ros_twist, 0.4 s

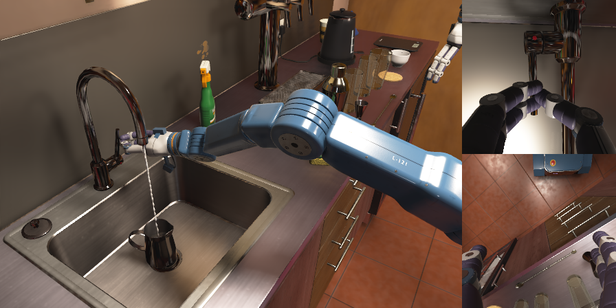R 547 -225 1132, 0 0 -100, 0 100 0, 126, tips 0 -75 146, 12 74 147, -12 74 147. L 708 724 1033, 66 73 -18, -72 68 10, 0, tips 0 4 143, 12 -4 146, -12 -4 146. Camera -187 785 1566, 77 -31 -56, -38 -92 -1

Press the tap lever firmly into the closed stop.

right_twist: {linear: {x: 0.000, y: 0.000, z: 0.000}, angular: {x: 0.00, y: 0.00, z: 0.00}}
right_gripper: {position: 0.126}
right_thumb: {thumb_x: 0.000, thumb_y: 0.000, thumb_z: 0.000}
right_index: {index_x: 0.000, index_y: 0.000, index_z: 0.000}
right_middle: {middle_x: 0.000, middle_y: 0.000, middle_z: 0.000}
left_twist: {linear: {x: 0.055, y: 0.039, z: 0.009}, angular: {x: 0.01, y: -0.01, z: -0.06}}
left_gripper: {position: 0.000}
left_thumb: {thumb_x: 0.000, thumb_y: 0.000, thumb_z: 0.000}
left_index: {index_x: 0.000, index_y: 0.000, index_z: 0.000}
left_middle: {middle_x: 0.000, middle_y: 0.000, middle_z: 0.000}
